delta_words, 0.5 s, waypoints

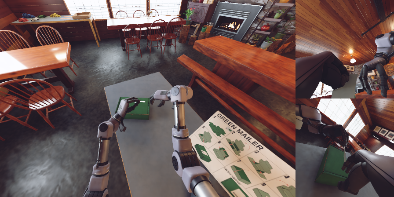R 55 547 411, -20 97 12, -89 -23 39, 32, tips 15 24 124, 23 70 125, 5 70 125, -13 71 122, -33 71 109. L -63 503 395, 79 22 58, 6 91 -42, 0, tips 16 -44 123, 21 -53 125, 5 -51 125, -11 -45 120, -28 -48 109. Base. Head 1 50. Camera 1511, 0 77 64, 100 0 0

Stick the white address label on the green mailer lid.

R right 1 down 1 near 2 open 1t500500500i500500500m500500500r500501500l500500500 L right 1 down 1 near 2 tipaway 0t505470483i498524487m500513492r500502499l500499500 B564521520
